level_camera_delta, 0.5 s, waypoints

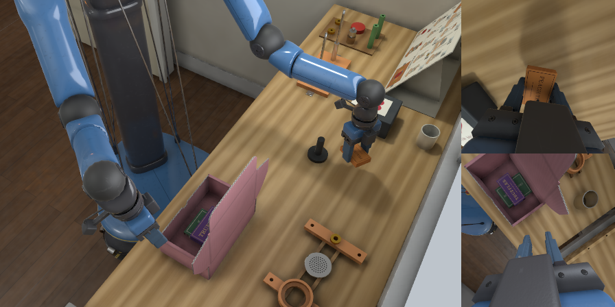R -159 911 489, 30 95 2, 54 -16 -83, 30. L 372 1066 842, 3 100 -9, -90 -1 -43, 51. Base. Camera 1146, 0 79 62, 100 -1 0

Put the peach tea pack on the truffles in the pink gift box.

R500500500 L407401496482533488499 B500500500
